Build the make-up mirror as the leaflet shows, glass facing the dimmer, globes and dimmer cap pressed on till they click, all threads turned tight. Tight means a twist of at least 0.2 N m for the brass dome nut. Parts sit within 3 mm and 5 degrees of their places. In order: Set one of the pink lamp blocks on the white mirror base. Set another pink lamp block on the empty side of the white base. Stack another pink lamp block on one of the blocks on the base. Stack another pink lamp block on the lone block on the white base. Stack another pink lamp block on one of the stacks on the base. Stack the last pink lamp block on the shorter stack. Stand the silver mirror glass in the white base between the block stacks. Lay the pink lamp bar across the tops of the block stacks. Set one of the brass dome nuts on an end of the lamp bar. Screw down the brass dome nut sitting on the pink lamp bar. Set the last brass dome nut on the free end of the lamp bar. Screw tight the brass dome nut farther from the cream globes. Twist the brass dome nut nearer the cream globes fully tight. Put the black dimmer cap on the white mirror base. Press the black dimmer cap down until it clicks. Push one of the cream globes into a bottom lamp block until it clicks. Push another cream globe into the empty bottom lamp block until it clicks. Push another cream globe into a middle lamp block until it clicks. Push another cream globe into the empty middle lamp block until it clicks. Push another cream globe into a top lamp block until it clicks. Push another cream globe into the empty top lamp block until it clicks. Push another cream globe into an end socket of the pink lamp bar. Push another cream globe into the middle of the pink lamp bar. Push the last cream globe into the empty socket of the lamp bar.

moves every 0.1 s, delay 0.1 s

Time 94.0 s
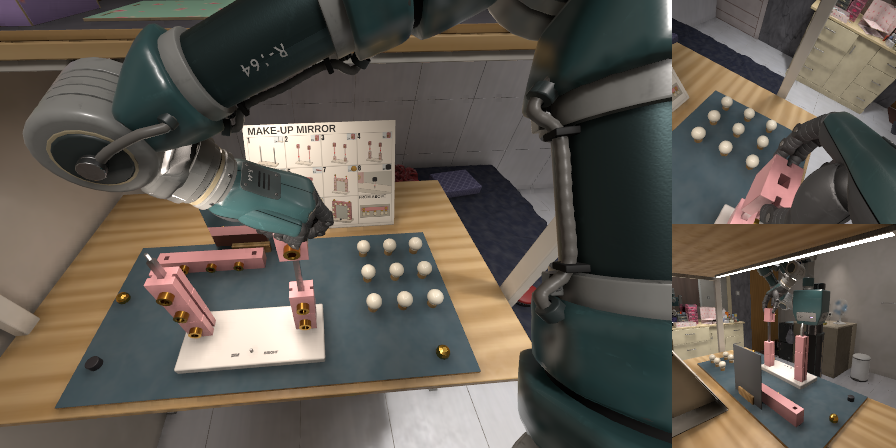C546 R487568314499597525599498511039t515518624i524572626m506572625r490543556l478542551e536494300 E483545

R499518499
R499522500
R499524499
R499523499
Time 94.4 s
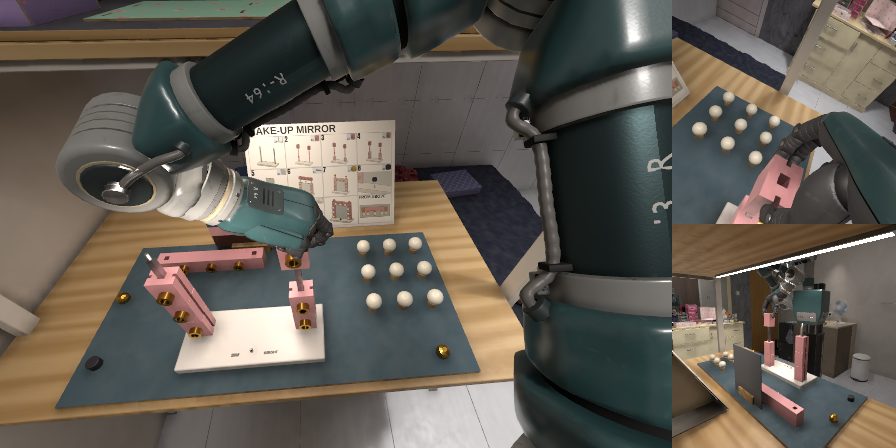C546 R487575314499597525599498511039t515518624i524572626m506572625r490543556l478542551e534497302 E483545

R499516498
R499507499
hold
R499500499
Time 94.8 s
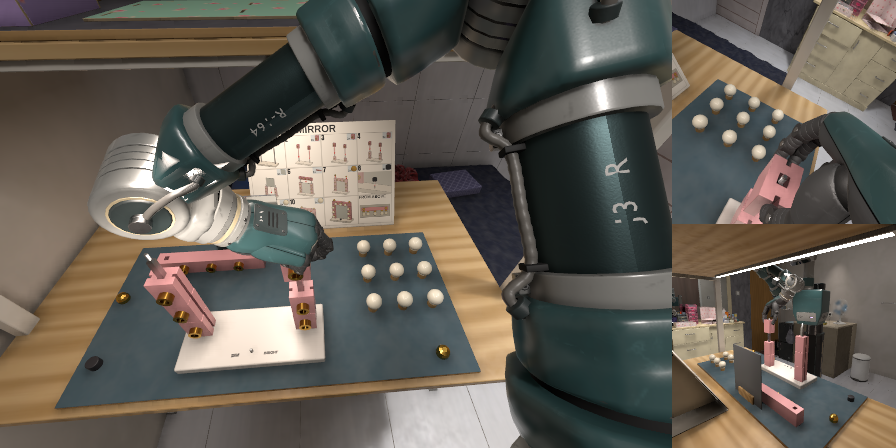C546 R487582314499597525599498511039t515518624i524573626m506572625r490543556l478542551e532500304 E483545

hold
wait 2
R500518499499501500500e494507505
R500535499e489515511
R500533499499501500500t501510499e490515510
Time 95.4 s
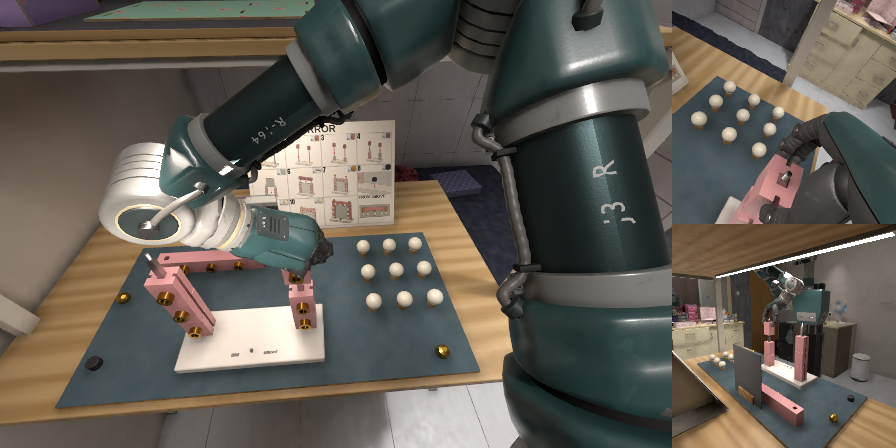C545 R487587314500597524599498510039t515518624i524572626m506572625r490543556l478542551e531501305 E483545

R500518498
R501506498
hold
hold
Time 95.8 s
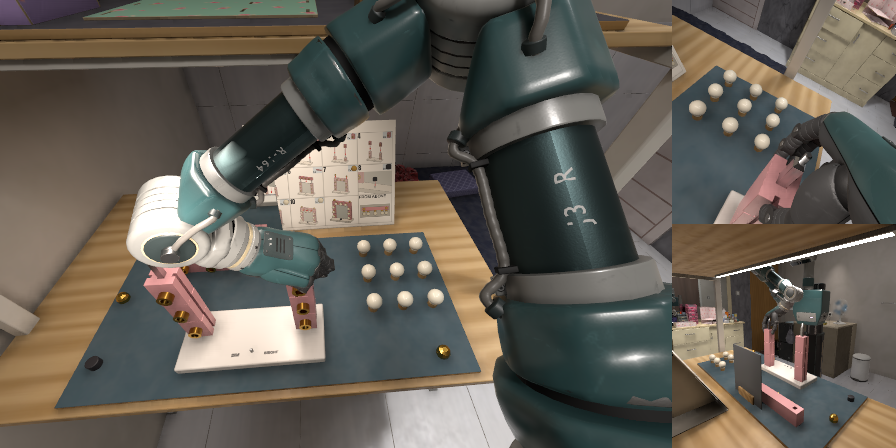C546 R488594314500597524600498510039t515517624i524572625m506572625r490543556l478542551e528505308 E483545

hold
R499502499t500505500i500498500m500498500
R499503499t500499500i500499500m500499500
R500502498i500501500m500501500
R500500498t500498500i500502500m500502500
R499499499t500498500i500503500m500503500
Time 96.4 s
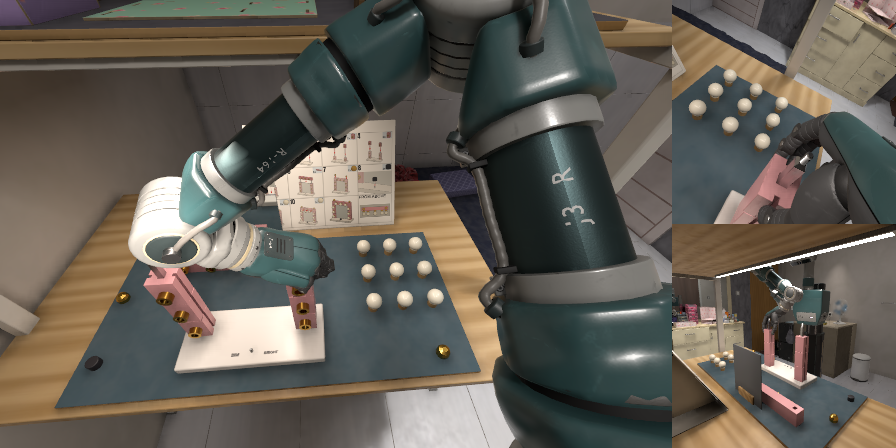C546 R488594314500597524600498510042t516515624i524573626m507572625r490543556l478542551e528505308 E483545

R499498497t500498500i500503500m500503500
R501495485t500493500i500509500m500510500r500500503l500498503
R502491475t500491500i500512500m500513500r500499504l500499503
R502493480t500493500r500498507l501498506
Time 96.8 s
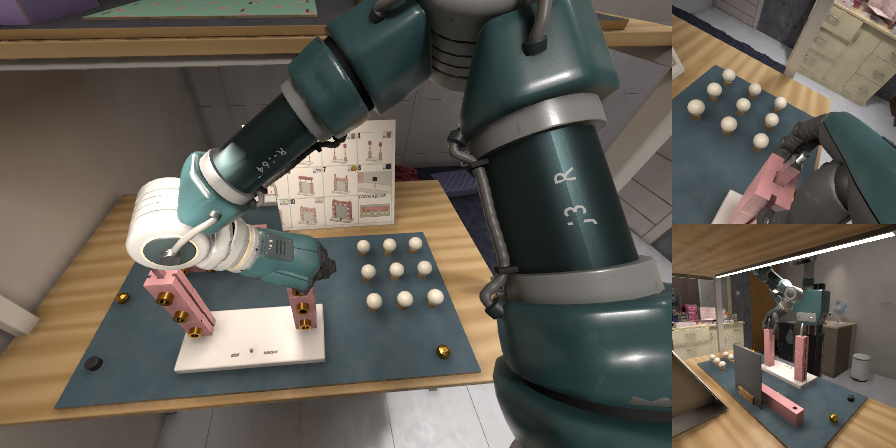C546 R488593310500597524600498510053t515511625i524579626m507579625r490542557l478541552e528503306 E483545

R500497491l500499502
Rr500500504l501498504
Rr500500502l501499503
Rr500500502
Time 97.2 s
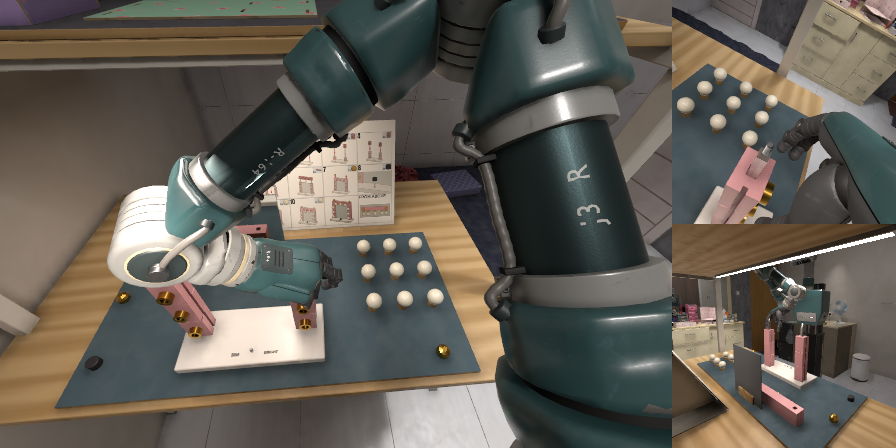C546 R488592307500597524600498510066t515506624i524587626m507587625r490541563l478539557e528502306 E483545

hold
R496494493500498499500t500506500i500495500m500494500r500499502l500500501
R489485485500494498500t500511500i500489500m500489500
R475480483500485496500t500512500i500489500m500488500
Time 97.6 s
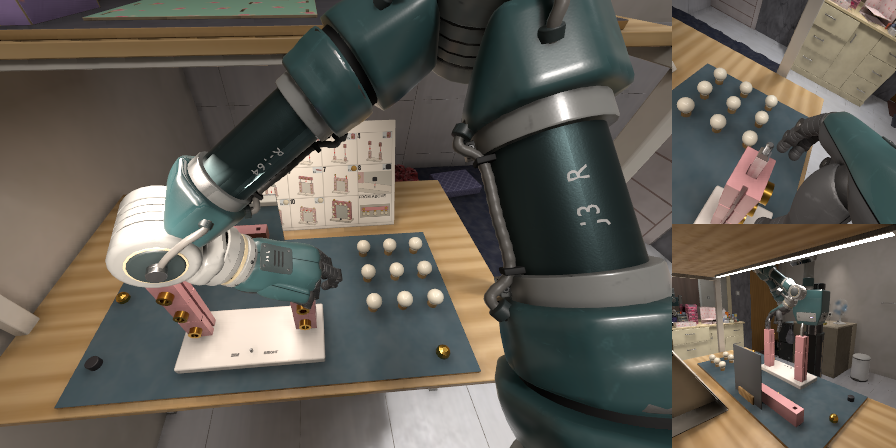C546 R487590305500597523599497512061t516508625i524585626m507585625r490540566l479539559e526501304 E483545

R459483490500475493500t499511500i500488500m500488500e467495486
R453490508500467492500t500510500i500489500m500489500e470501491
R459496528500464494500t500509500i500494500m500495500e487506501
R469504543500465495500t500503500i499496500m500496500e501510509
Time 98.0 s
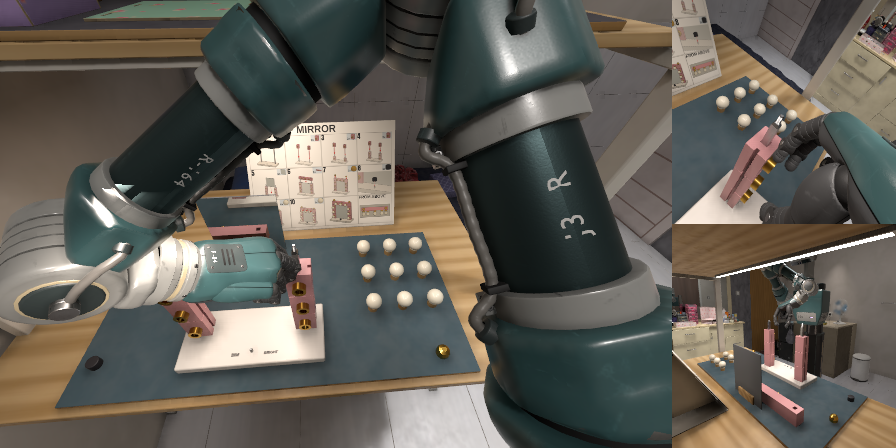C545 R474584304500597523590489542036t515520625i524572626m507571625r490540566l479539559e517500301 E483545

R477513550502466493500t500503500e503513512
R479522550506467490500t500503499i499496499m500496499r500501499
R477529547510469488500t500502500i500499500m500499500r500501500e491528518
R475526546509470490500e500538526
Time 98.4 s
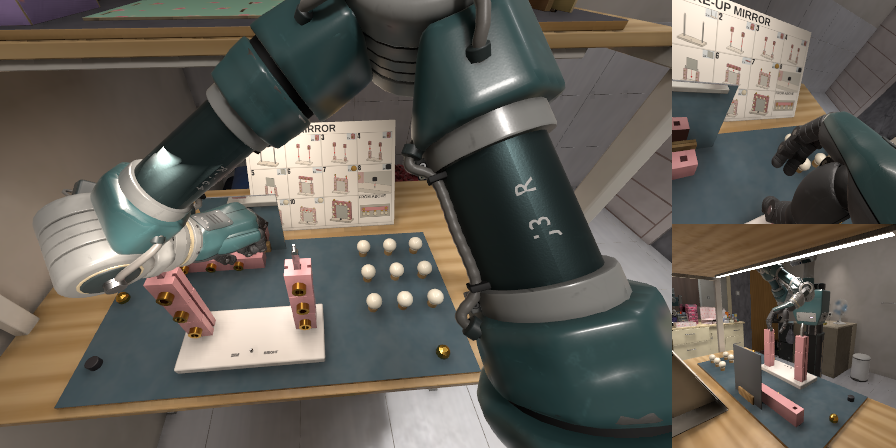C546 R461590325500596527553477582025t515526624i523566625m507567625r490540566l479539559e514508306 E483545

R475516550503472493500e519539531
R480501555495475496500e532527525
R484487558487478498500
R486481556483481498500
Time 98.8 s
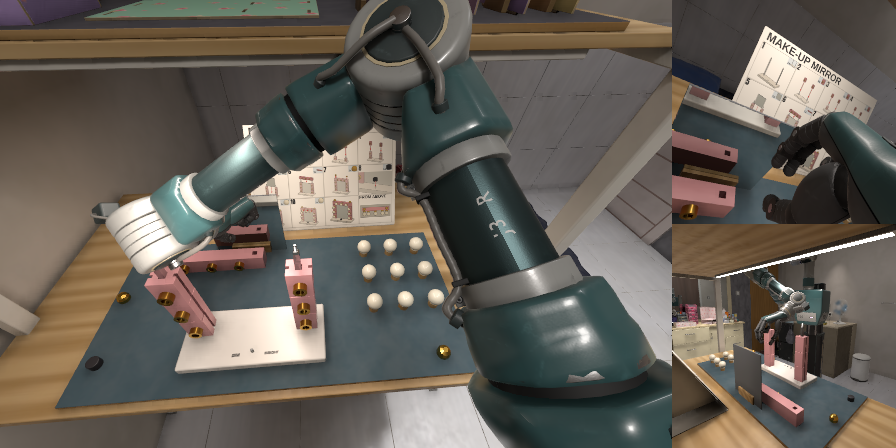C546 R451595347499596526515474595025t515526625i523567626m507567625r490541566l479539559e524519316 E483545

R488482551482484498500
R490490540485487498500
R494500526490492499500
R499500499500500500500
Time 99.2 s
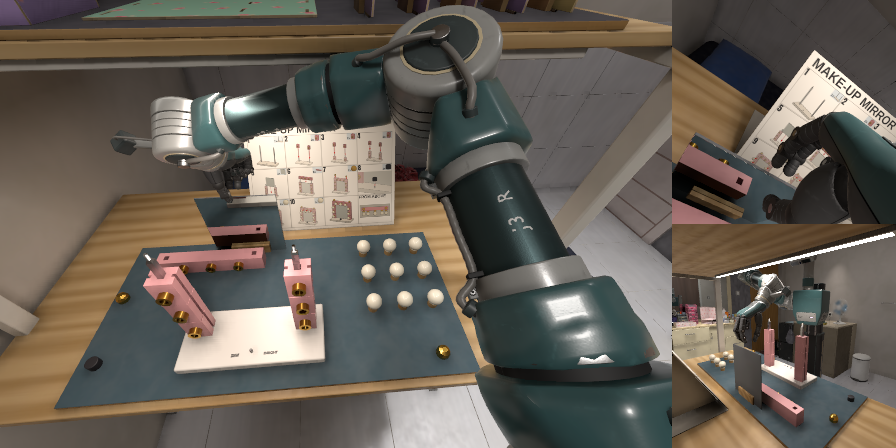C546 R446589363499600505496495600025t515526625i523567626m507567625r490541566l479539559e527523318 E483545

hold
hold
hold
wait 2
Re502509504
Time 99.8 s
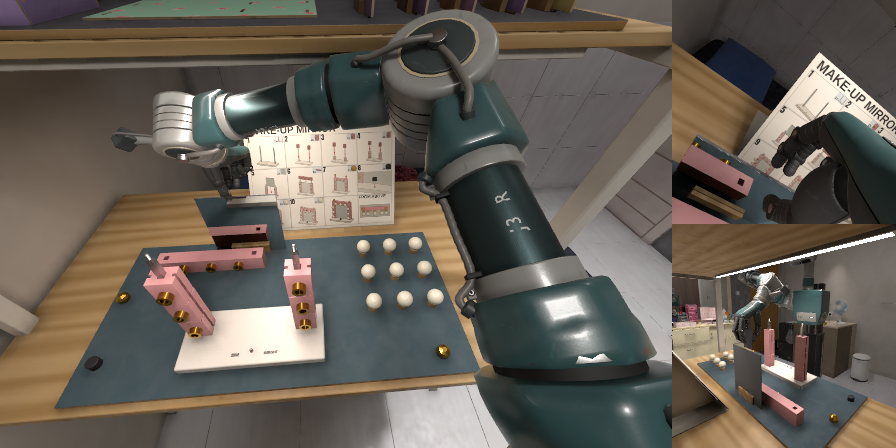C546 R445589363499600505495495600025t515526625i523567626m507567625r490541566l479539559e527523318 E483545

Re505521509
Re507528511
Re506532511
Re505532509
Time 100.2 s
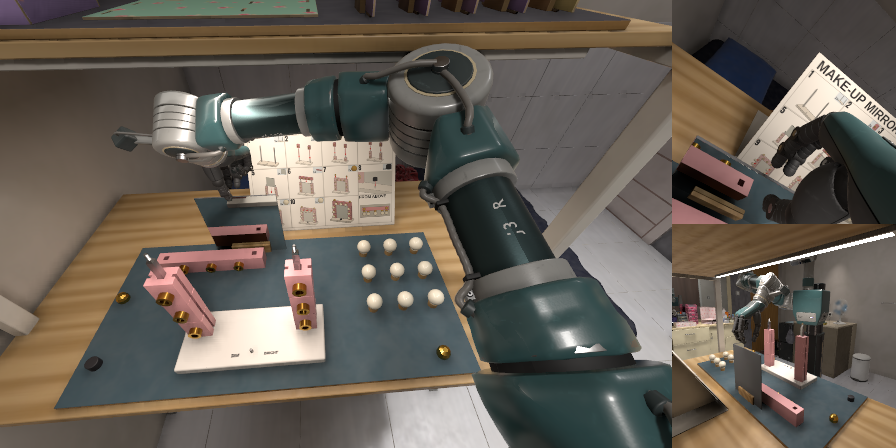C546 R446589363499600505495495600025t515526625i523567626m507567625r490541566l479539559e530533322 E483545

Re501534508
Re500532506
Re499526504
R500500499
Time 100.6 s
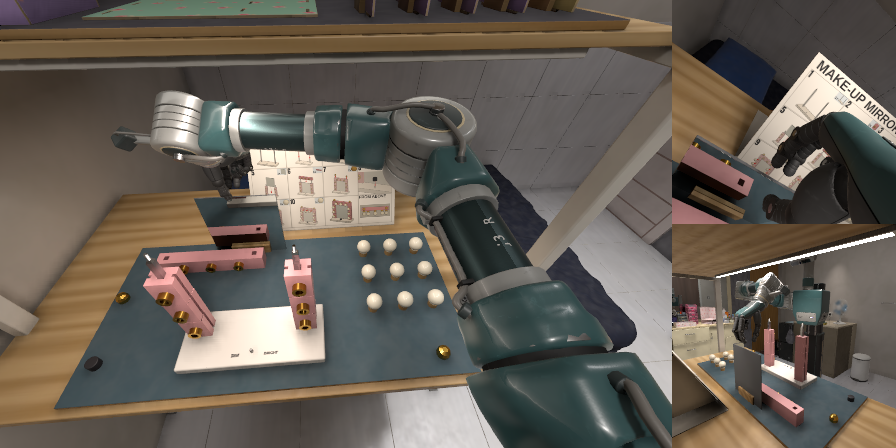C546 R446589363499600504495496600025t515526625i523567626m507567625r490541566l479539559e530543324 E483545

hold
hold
R499499500
R498502506498498500500
R497504510496497500500
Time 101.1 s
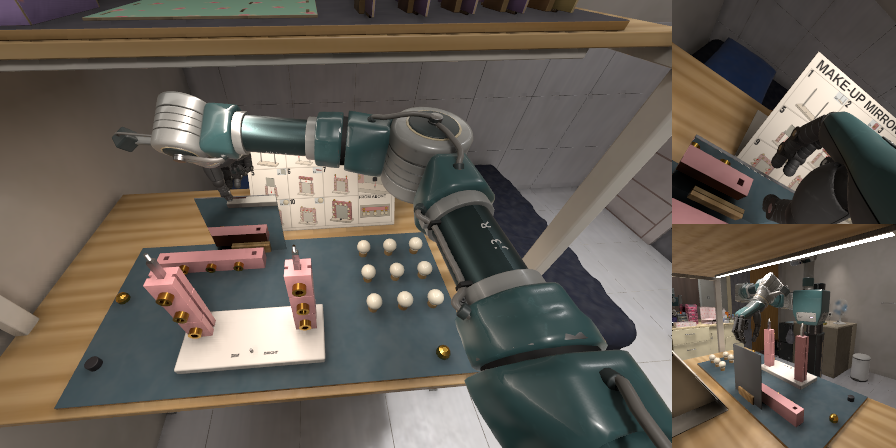C546 R446589363499600505495495600025t515526625i523567626m507567625r490541566l479539559e530546324 E483545

R497504509496498499500
R498502503
R499501499500499500500
hold
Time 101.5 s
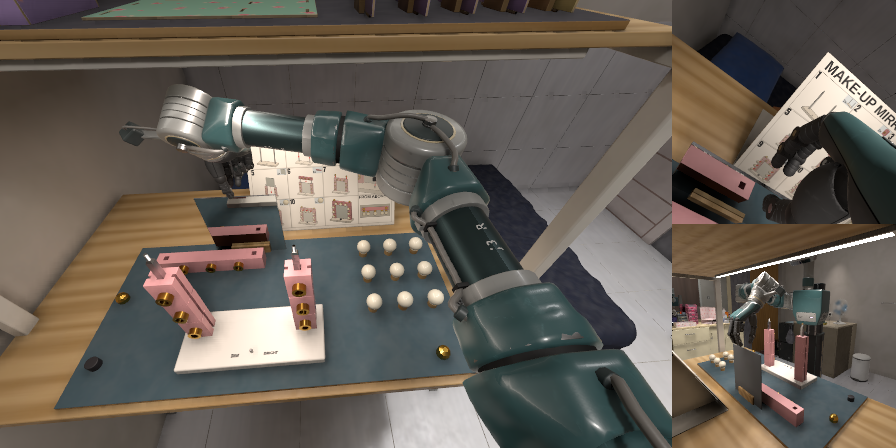C546 R445591367500600500492500600025t515526625i523567626m507567625r490541566l479539559e529547324 E483545

hold
R499499499
R499501499t500503500i500496500m500497500
R500510498t500505500i500494500m500495500
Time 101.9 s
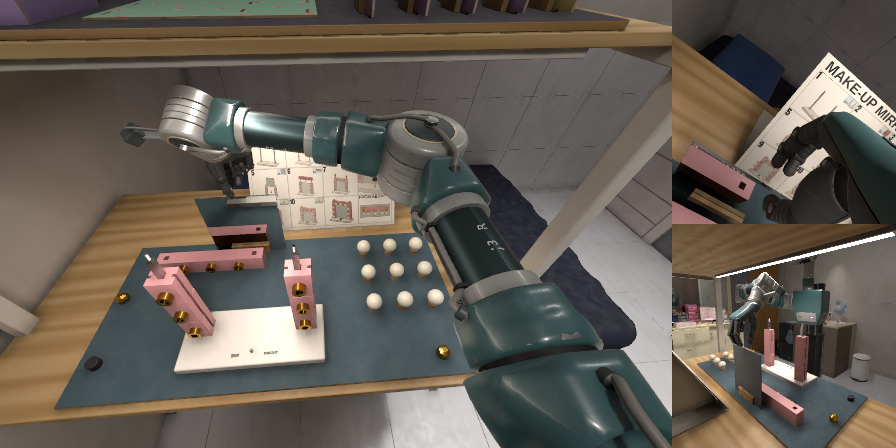C546 R445591367500600500492500600025t515527625i523567626m507567625r490541566l479539559e529547324 E483545

R501520498500499500500t500505500i500494500m500495500
R501524498t500505500i500494500m500494500
R500521499t500505500i500494500m500494500
R499514499t500505500i500494500m500494500
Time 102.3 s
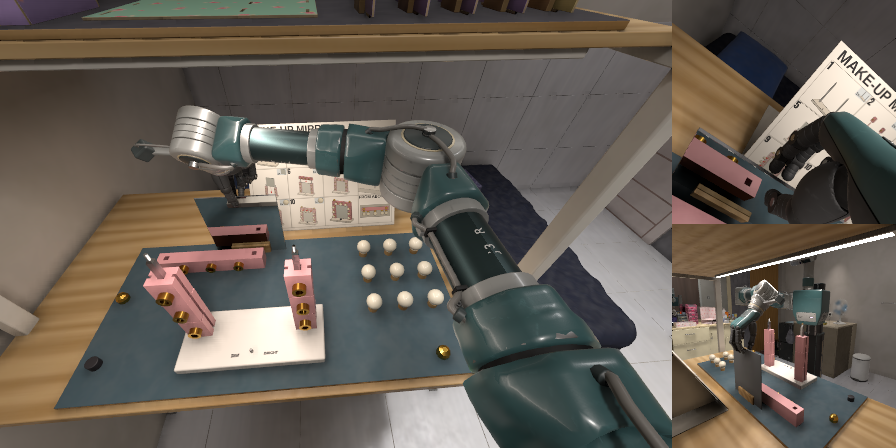C546 R445600367500600500491500600011t515533625i524559626m507559626r490541566l479539559e530552325 E483545

R499507499t500505500i500493500m500494500
R500503498t500505500i500493500m500494500
R500501498t500505500m500494500
Rt500502499m500499499
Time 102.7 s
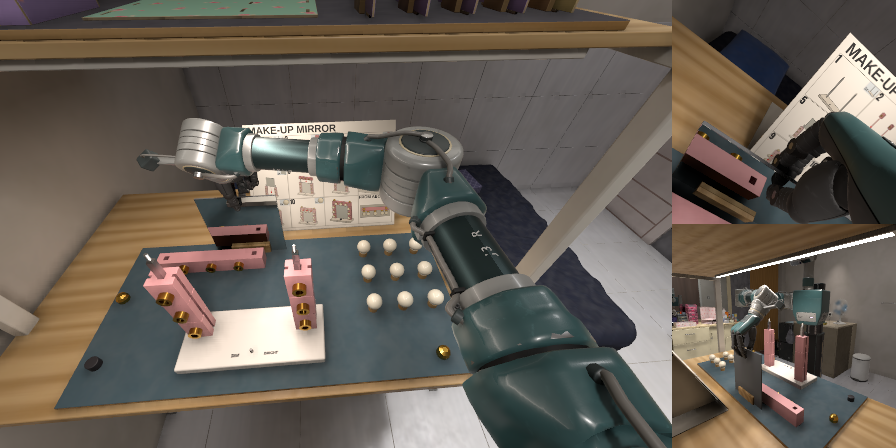C546 R445602367500600500491500600001t515537625i524553626m507553626r490541566l479539559e530553325 E483545

Rt500509497i499495498m499497498r500500499l500500499
Rt501515494i498492497m499495496r500500497l500500497
Rt502519493i497491496m499493496l501500497
R500496499r500500497
R500492499i497490496m499493497r500500497l501501497
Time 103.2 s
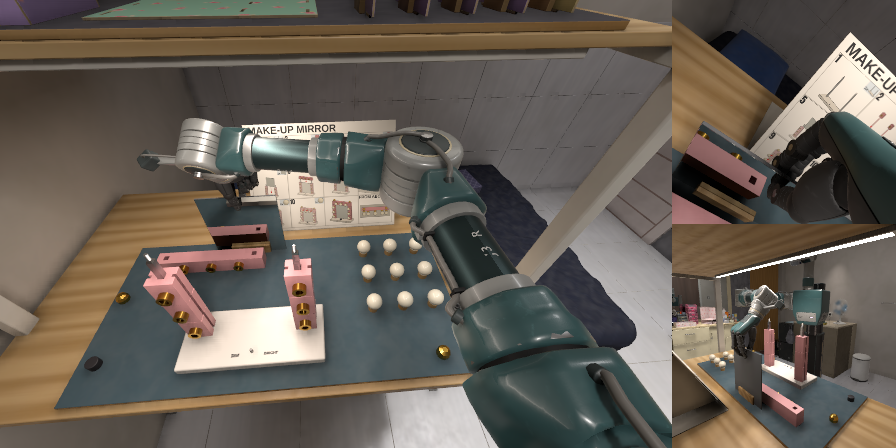C546 R445602367500600500491500600000t515538624i524552626m506552625r490541563l479539557e530552325 E483545

R499486499
R499480497r500500497
R496475493502501499500r500500497l500500498
R492472487505501499500
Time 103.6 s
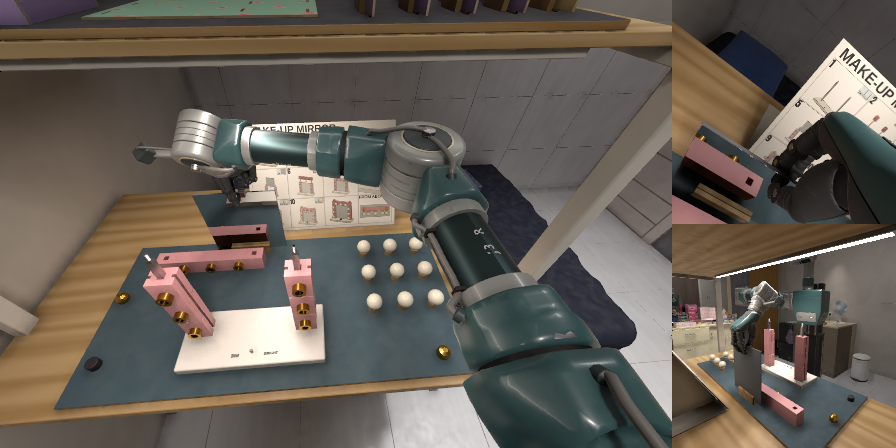C546 R445596366500600500491500600000t515539624i524552626m505552625r491541560l479540554e530549324 E483545

R486473476508502498500r499501497l500501498
R481477467510503498500
R478480460510503497500e473490493
R478481456509503497500m500492496r500501499l500501499e470490491
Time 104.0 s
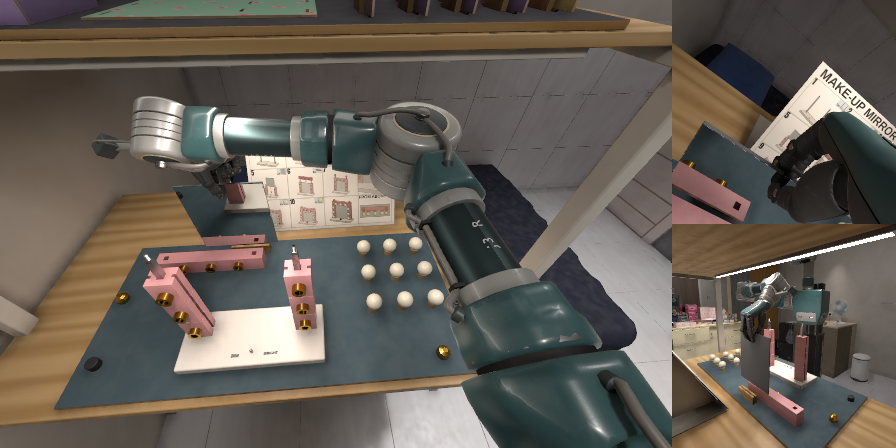C546 R441587358502599510494490599000t515539624i524552626m505552625r490541557l479541552e525544323 E483545

R480478456505502497500
R483473458e475476487
R487468460498500498500e483463484
R492465462497500499500e488457482
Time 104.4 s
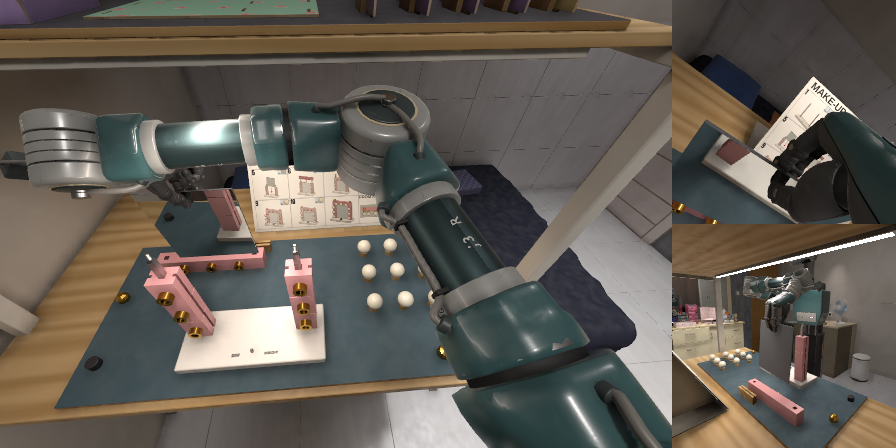C546 R433578341506598518496482598000t515539624i524552626m506552626r490542557l478542551e514537319 E483545

R499462464496499500500e498454481
R506461466496497501500e509454482
R517463470498495503500e522463489
R526465474500495505500e533468492
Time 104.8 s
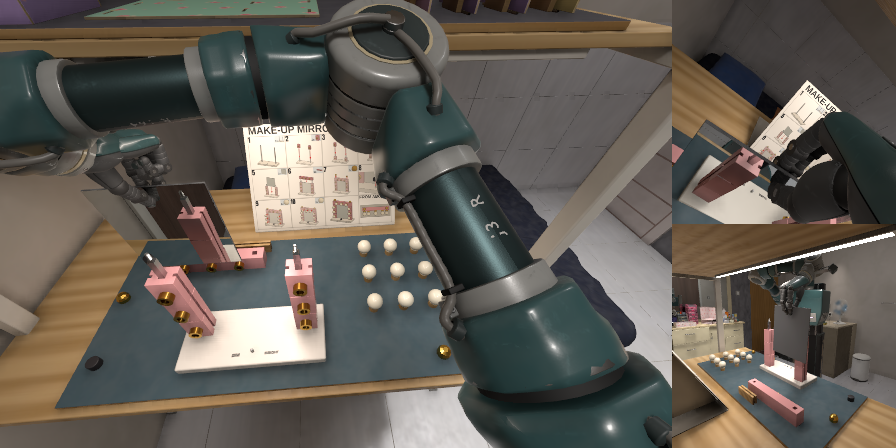C546 R432563326506599514494487599000t515539624i524552626m506552626r490542557l478542551e513518311 E483545

R536469480502495505500e543471493
R540471483502496504500e546477495
R540472485500498499500e539482495
R536474486497500495500e530477486
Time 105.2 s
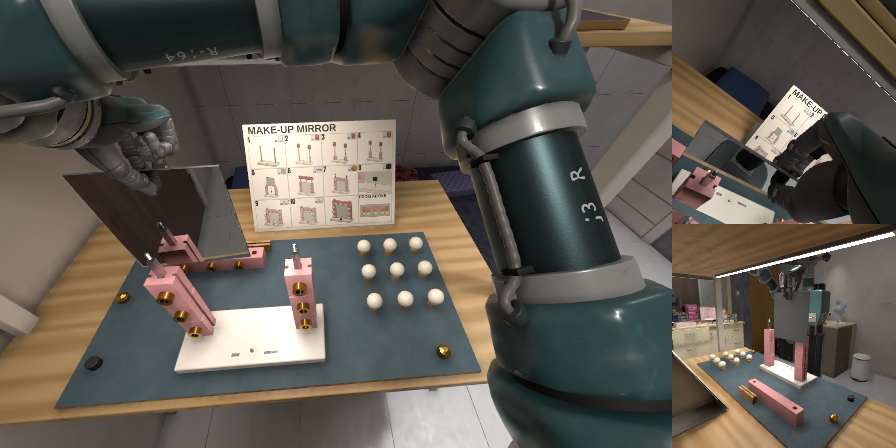C546 R447549317498599516488484598000t515539624i524552626m506552626r490542557l478542551e533504308 E483545

R526480486494502491500e517474479
R517487487493504489500e505478479
R508496491494504491500e496489488
R502503495496502495500e495497497
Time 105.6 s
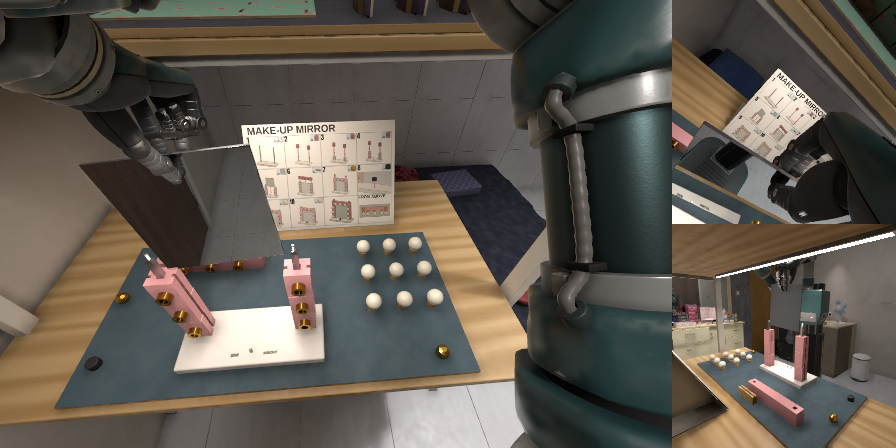C546 R458542312510599508490493599000t515539624i524552626m506552626r490542557l478542551e537495301 E483545

R500505498498501497500
hold
hold
hold
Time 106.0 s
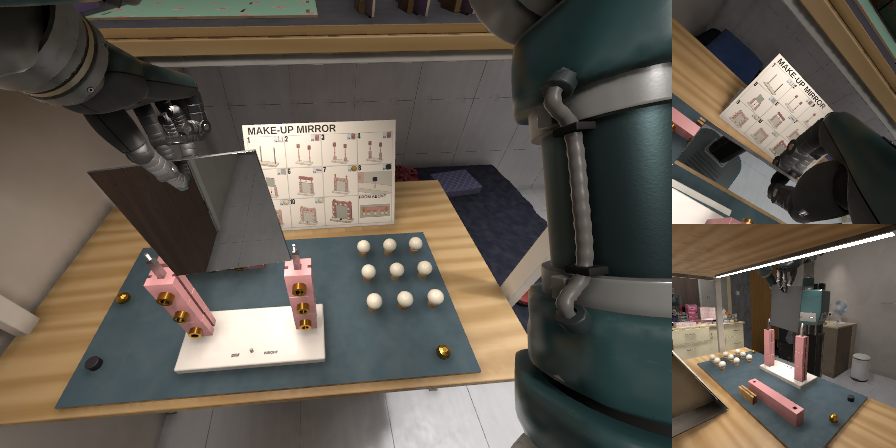C546 R459544311514599505491496600000t515539624i524552626m506552626r490542557l478542551e536495300 E483545

R499502498
R499505498500501500500
R499507498
R498506498
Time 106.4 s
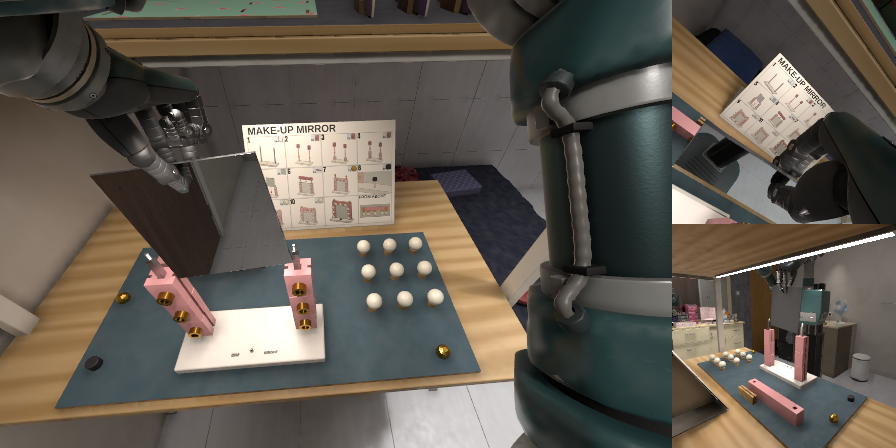C546 R459545311514599505492496600000t515539624i524552626m506552626r490542557l478542551e535496301 E483545

R497505498
R496503498
R495501499
R495500500
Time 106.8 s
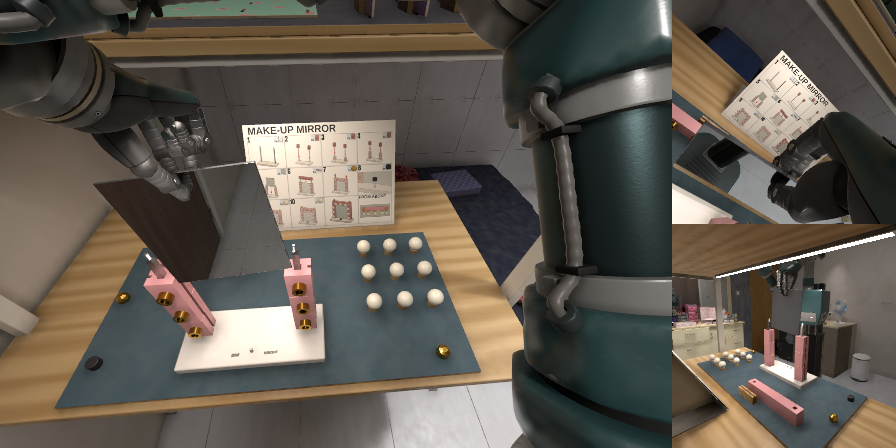C546 R458548311514599505492496600000t515539624i524552626m506552626r490542557l478542551e535496301 E483545

R497499501
R498499502
R498498503
R498499502
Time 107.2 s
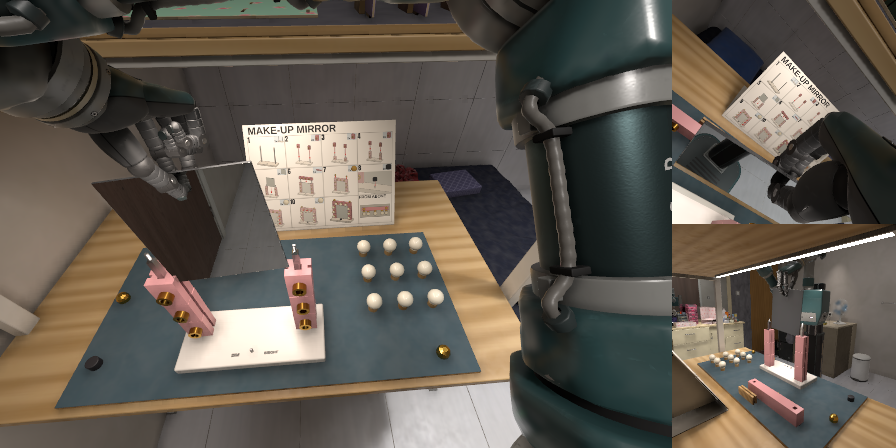C546 R457548312514599505492496600000t515539624i524552626m506552626r490542557l478542551e534497302 E483545

R498499500
R498499498
R497498496
R497498495
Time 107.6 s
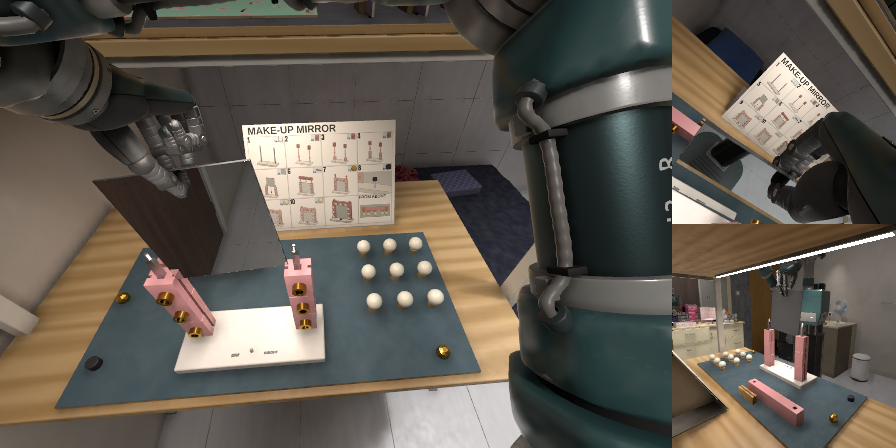C546 R456548313514599505492496600000t515539624i524552626m506552626r490542557l478542551e533497302 E483545

hold
hold
hold
R501499498
R502499497
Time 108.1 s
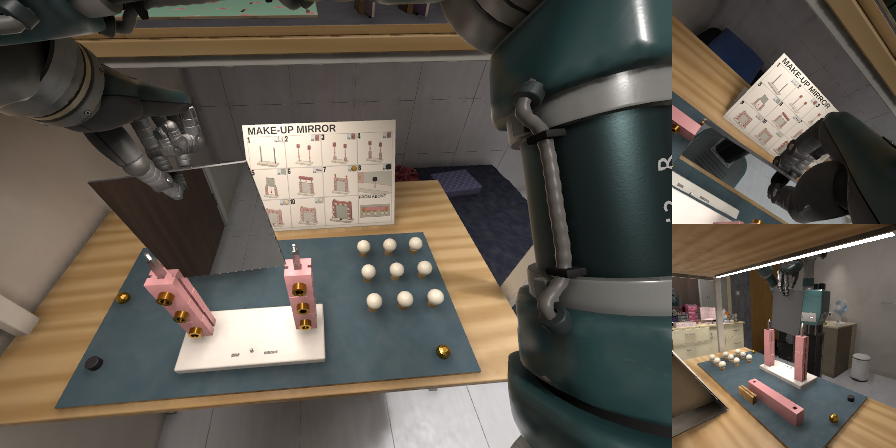C546 R456548312514599505492496600000t515539624i524552626m506552626r490542557l478542551e533497302 E483545

R503499496
R503499495
R503499495
R502499496
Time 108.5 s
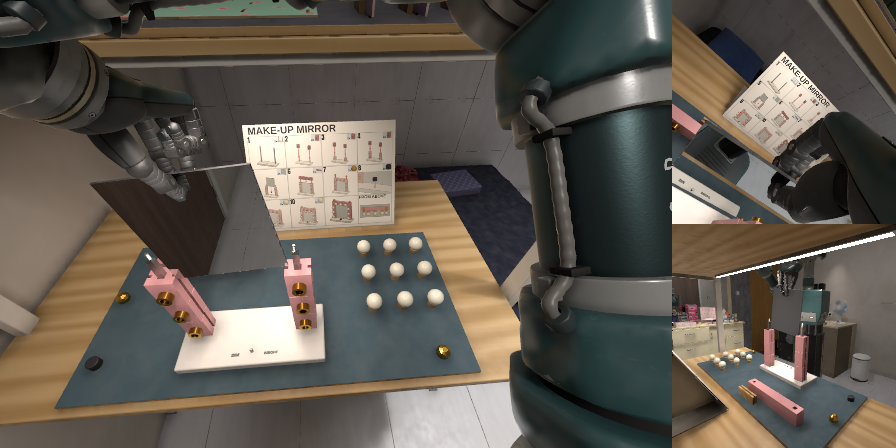C546 R457548311514599505492496600000t515539624i524552626m506552625r490542557l478542551e534496301 E483545

R499499498
R496499499
R496499501
R497499502t501517493i497489495r500501499
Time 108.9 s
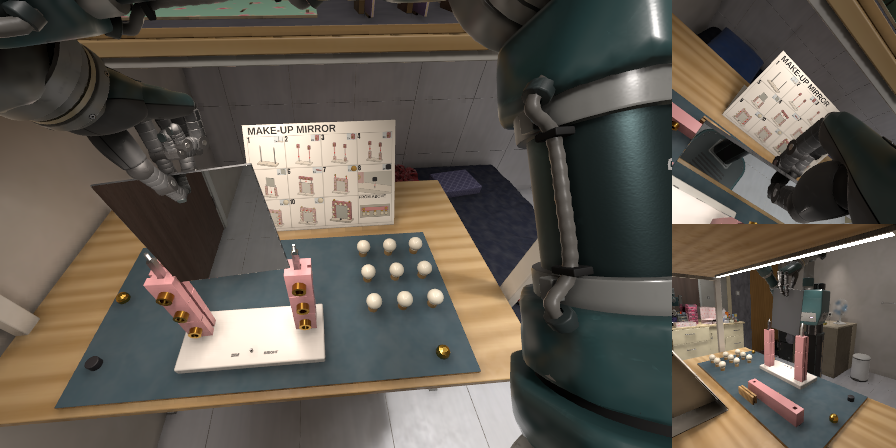C546 R457548310514599505492496600000t515539624i524552626m506552626r490542557l478542551e533496301 E483545

R499499502
R499499502
R499499503
R498499503
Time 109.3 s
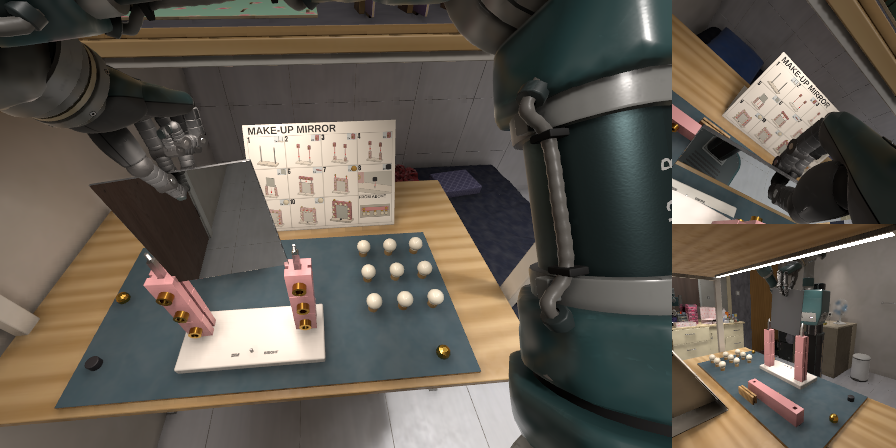C546 R456548312514599505492496600000t514538624i523551625m506552625r490543556l478542551e533497302 E483545

R498499502
R498499501
R498499498
R498498495
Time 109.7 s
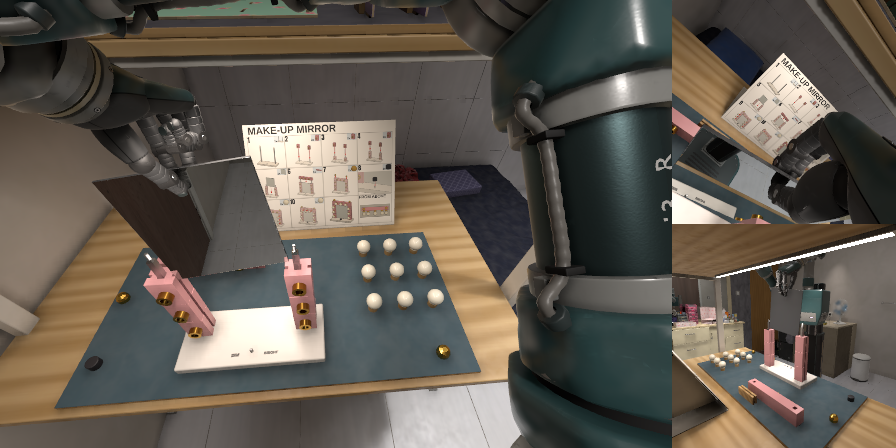C546 R456548313514599505492496600000t514538624i523551625m506552625r490543556l478542551e533497302 E483545

R498498493
R498499494
hold
hold
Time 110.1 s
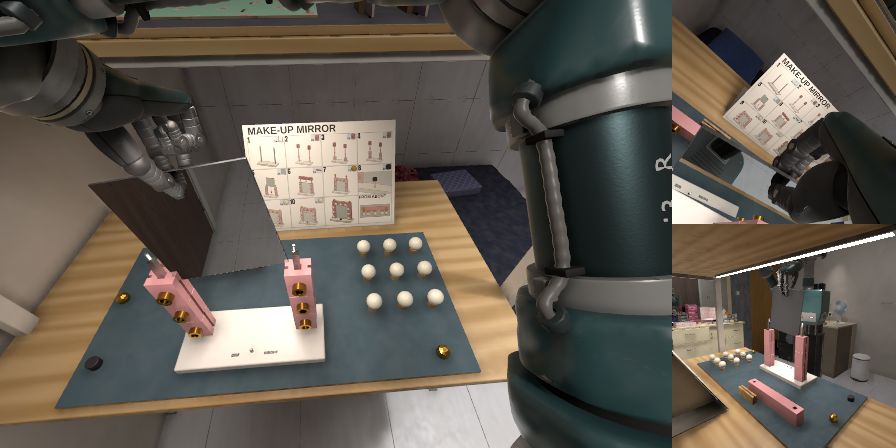C546 R456548312514599505492496600000t514538624i523551625m506552625r490543556l478542551e532497302 E483545

hold
R500499498
R502498497
R503498496500501500500
R504499496
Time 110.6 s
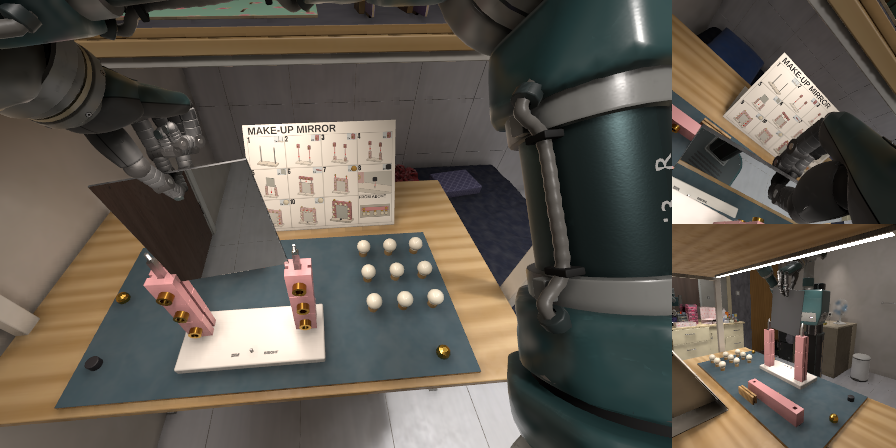C546 R456548312514599505492496600000t514538624i523551625m506552625r490543556l478542551e533497302 E483545

R503499496
R502499496
R499499497i498491496m500492495
R497499499
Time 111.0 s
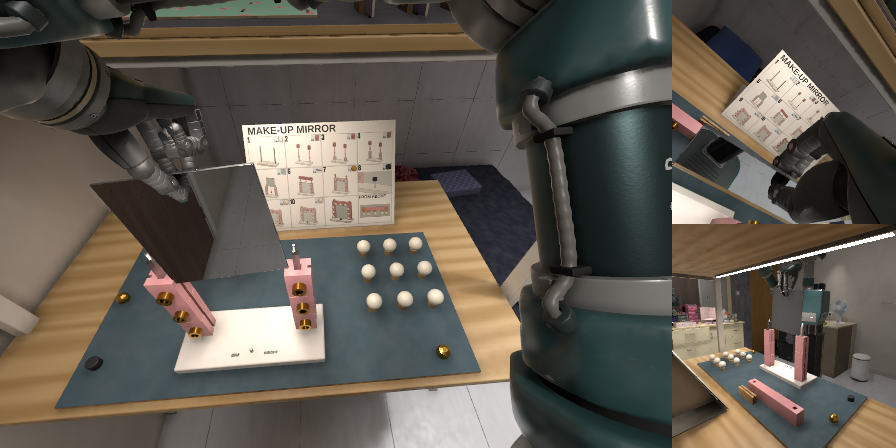C546 R458548311514599505493496600000t514538624i523551625m506552625r490543556l478542551e534497302 E483545

R496499501
R497499502
R498499503
R499499503
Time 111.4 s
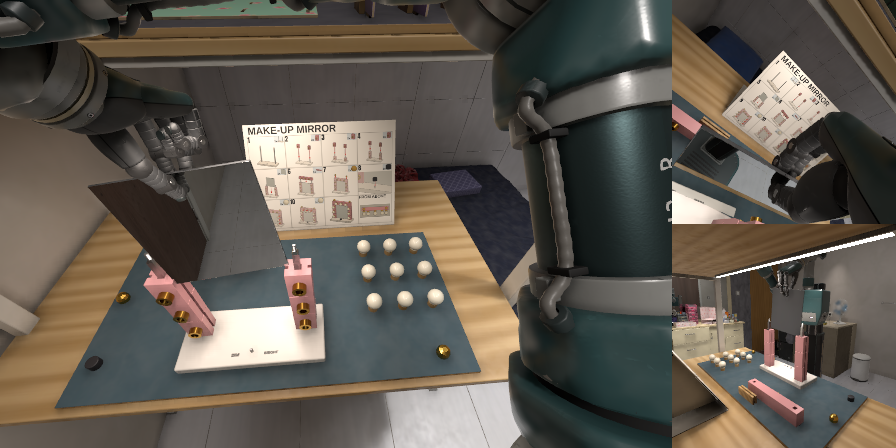C546 R457548311514599505493496600000t515539624i524551625m507553625r490543556l478542551e533497302 E483545

R499499503
R498499503
R498499502
R498499501t503518494m499492496
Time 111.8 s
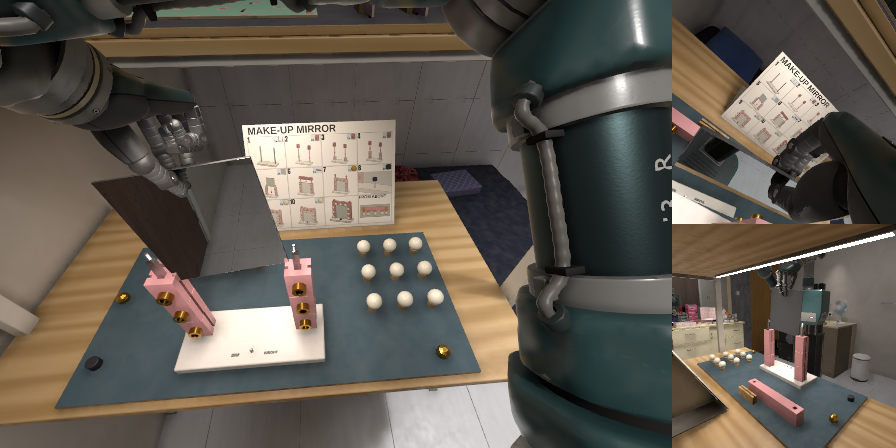C546 R456548313514599505493496600000t515539624i524551625m507553625r490543556l478542551e533497302 E483545

R498498498
R498498495
R498499493
R498499494
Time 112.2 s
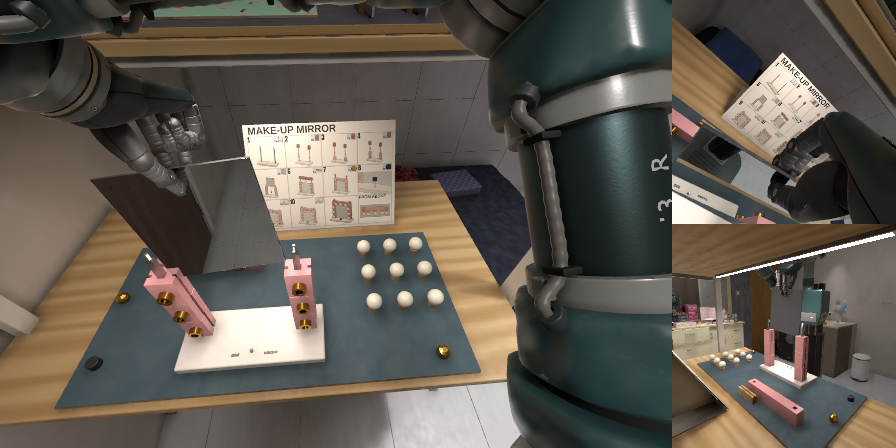C546 R456548313514599505493496600000t515539624i524552625m507553625r490543556l478542551e533497302 E483545

hold
hold
hold
R501499498500501501500
R502499498500501503500
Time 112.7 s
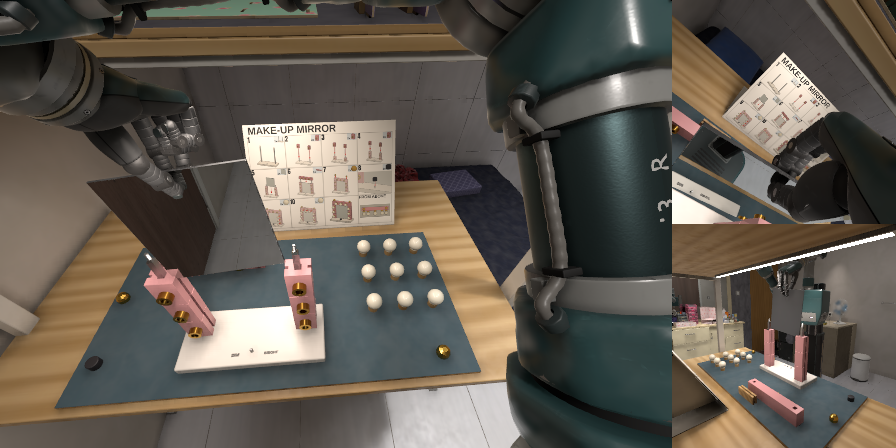C546 R455548312514599505493496600000t515539624i524552626m507553625r490543556l478542551e532497302 E483545

R503499498500501504500
R504499498500501504500
R503500498500501503500
R501501498500501502500
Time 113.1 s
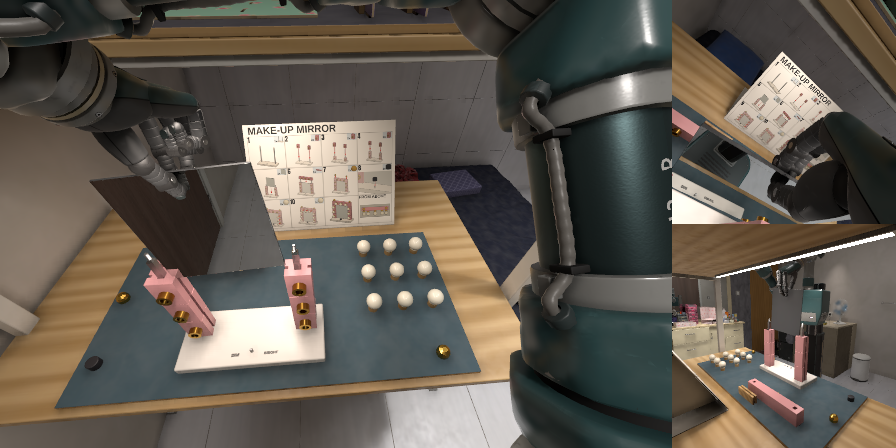C546 R457548312509600504495496600000t515539624i524552626m507553625r490543556l478542551e535497303 E483545

R500502499
R500502499
R500502498
R499502498
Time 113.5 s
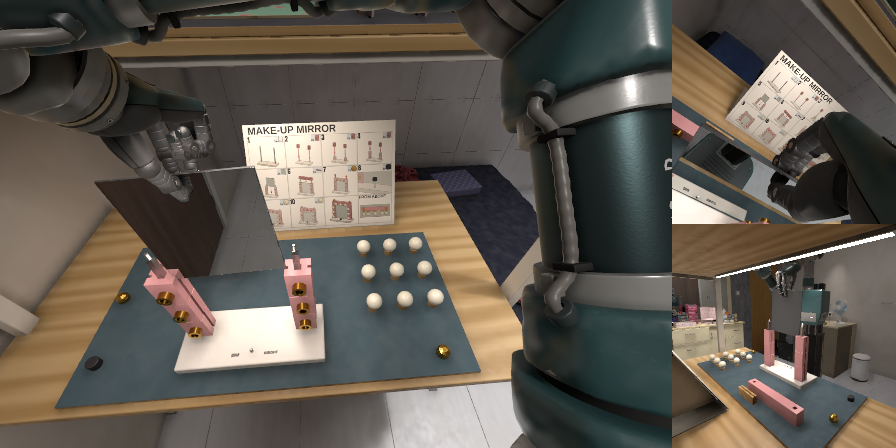C546 R457549312507600504496496600000t515539624i524552626m507553625r490543556l478542551e536498303 E483545

hold
hold
hold
R501500498500500501500
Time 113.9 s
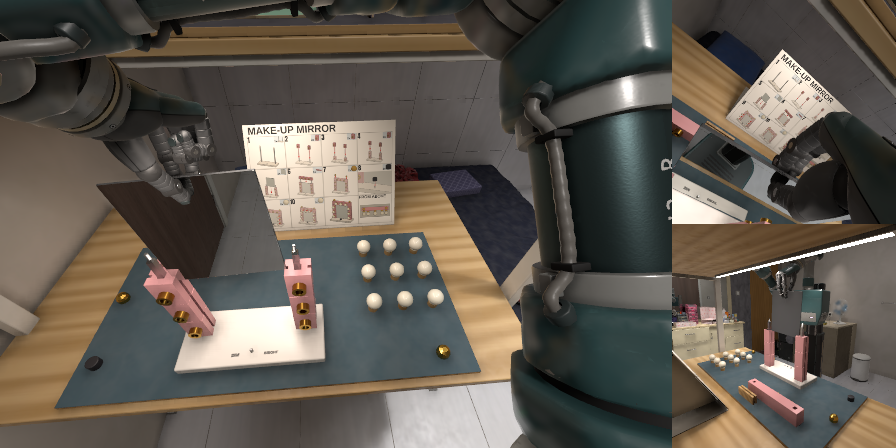C546 R457550312507600504496496600000t515539624i524552626m507553625r490543556l478542551e536498303 E483545

R502503498501500502500
R504507498501500502500
R505511498501500503500e508502502
R505515498501500503500
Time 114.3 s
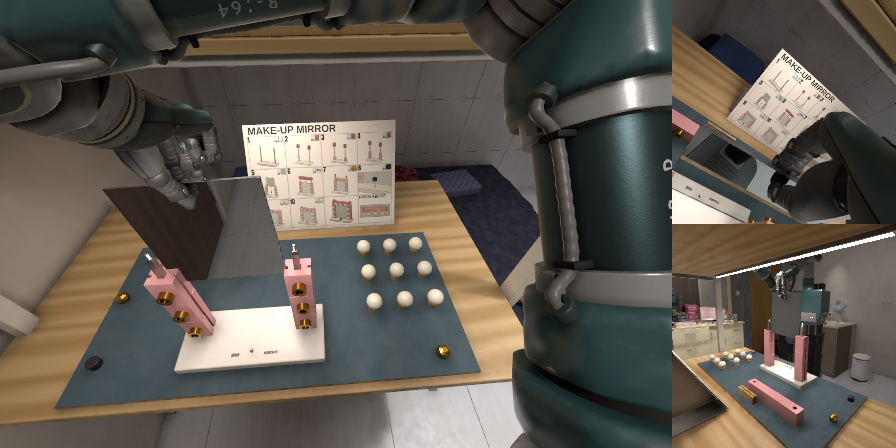C546 R459553312504600505496495600000t515539624i524552626m507553625r490543556l478542551e538499304 E483545

R504518497501500502500
R502521497501500501500
R500520498
R499516499
